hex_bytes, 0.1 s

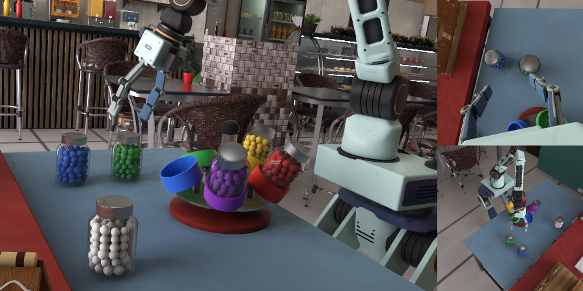R -179 196 1086, -38 93 3, 50 17 85, 98. Base. Camera 383, 3 23 97, 99 -11 0

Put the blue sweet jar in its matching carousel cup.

89E7A48C980585867F49F800800800
